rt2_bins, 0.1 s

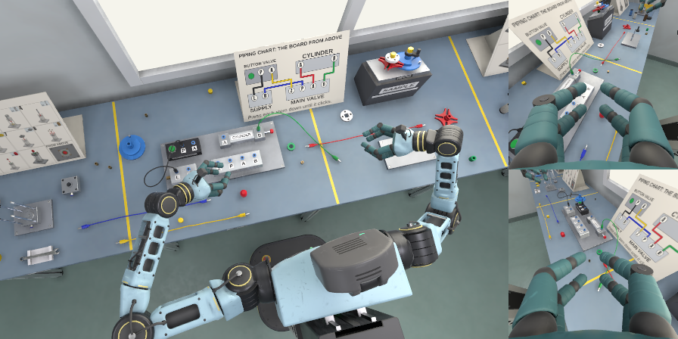R 402 -235 289, 37 74 -56, 89 -45 0, 18, tips 19 -17 131, 19 17 131, -19 17 131, -19 -17 131. L 401 234 289, 38 -74 -56, -89 -45 0, 18, tips 19 17 131, 19 -17 131, -19 -17 131, -19 17 131. Base. Camera 111 201 1302, 27 -6 -96, -22 -98 0

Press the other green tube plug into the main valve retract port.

0 128 128 128 128 128 128 215 128 128 128 128 128 128 128 128 128 128 128 128 128 128 128 128 128 128 214 128 128 128 128 128 128 128 128 128 128 128 128 128 128 128
